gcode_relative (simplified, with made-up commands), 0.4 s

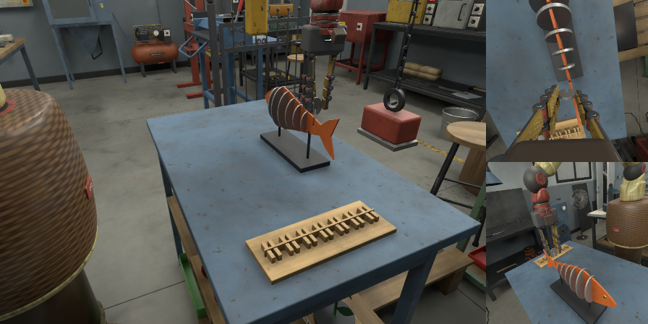R 762 55 200, -1 -1 -100, 100 -9 -1, 31. Base. Camera 375 -613 459, 23 84 -50, 96 -29 -3

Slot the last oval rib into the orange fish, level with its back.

G91 G1 X6.7 Y11.9 Z-2.1 A-0.1 B0.1 C10.2 S18.2
